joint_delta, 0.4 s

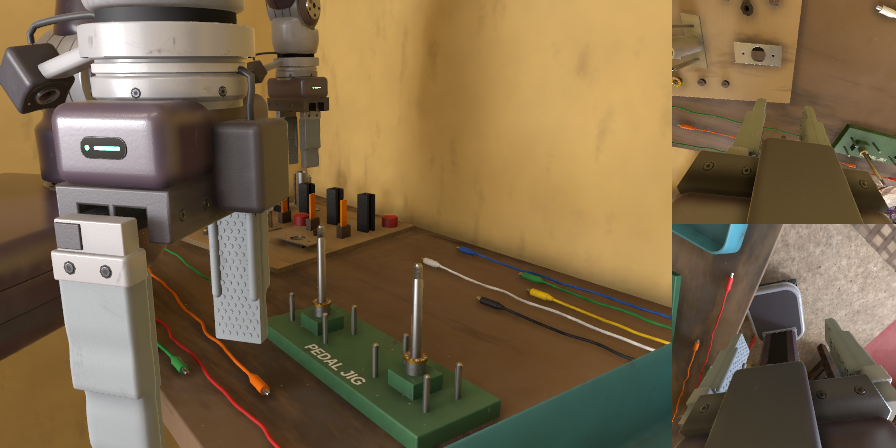R joints -16 2 19 123 0 36 15, 331 -113 170, 0 0 -100, 0 -100 0, 94. L joints 76 12 19 106 2 43 -20, 150 531 169, 2 -1 -100, 84 -55 2, 43. Torso joints 713. Base. Camera 470 -338 304, -28 93 -25, 96 29 -1

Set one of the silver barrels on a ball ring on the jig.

R499500500500499500502500 L619604474380493540417500 B500500500
